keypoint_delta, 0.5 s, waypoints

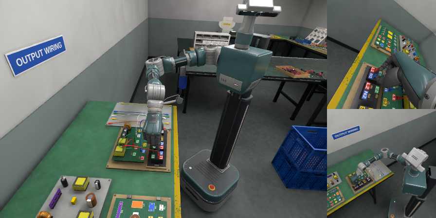R 4 528 542, 11 99 -7, -16 -6 -99, 6, tips 15 33 124, 15 63 126, 6 43 75, -10 41 66, -21 39 60. Base. Camera 1425, 3 54 84, 100 -5 0

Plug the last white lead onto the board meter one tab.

R500481497499500495501501504t500500500i500497499m499499500r500499499l500500500 B500500500
